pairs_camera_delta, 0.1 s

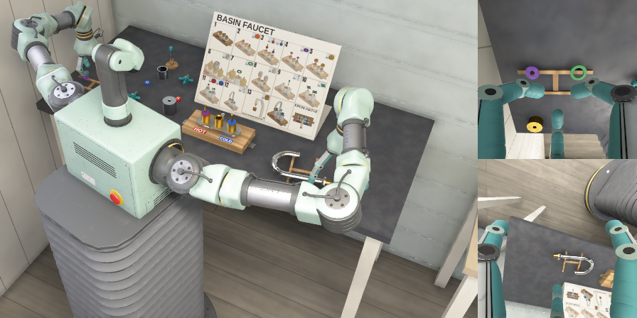R 270 33 1532, -3 71 71, -80 -45 41, 142, tips 0 -82 147, 71 41 147, -71 41 147. L -562 -338 2147, -3 71 70, 99 -5 9, 40, tips 0 28 132, 24 -14 133, -24 -14 133. Base. Camera 2205, 3 -71 -71

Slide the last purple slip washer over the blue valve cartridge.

R: position x=+0 y=+0 z=+0 thumb thumb_x=+0 thumb_y=+0 thumb_z=+0 | L: position x=-48 y=-9 z=+12 rotation rx=+0.2 ry=+0.1 rz=+0.5 grip=+1 thumb thumb_x=+0 thumb_y=+0 thumb_z=+0 index index_x=+0 index_y=+0 index_z=+0 middle middle_x=+0 middle_y=+0 middle_z=+0 | base forward=+0 left=+0 turn_left=+0.0
